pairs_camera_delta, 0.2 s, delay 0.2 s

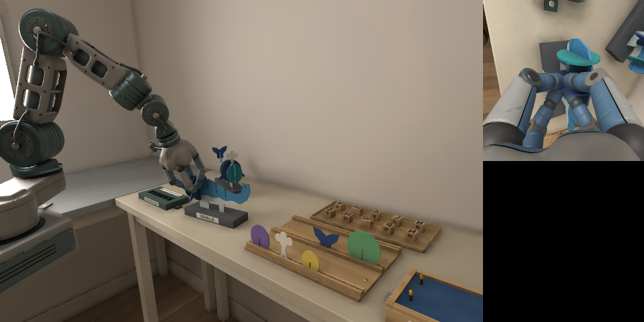R -149 75 937, 30 80 52, 94 -35 0, 4, tips 0 -11 157, 12 0 157, 0 12 158, -12 0 156. Base. Camera 383, -6 -97 -24

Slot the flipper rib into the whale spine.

position x=-2 y=+1 z=-2 grip=+24 thumb thumb_x=+0 thumb_y=-13 thumb_z=+0 index index_x=+12 index_y=+0 index_z=+0 middle middle_x=+0 middle_y=+13 middle_z=-1 ring ring_x=-13 ring_y=+0 ring_z=+1 | base forward=+0 left=+0 turn_left=+0.0
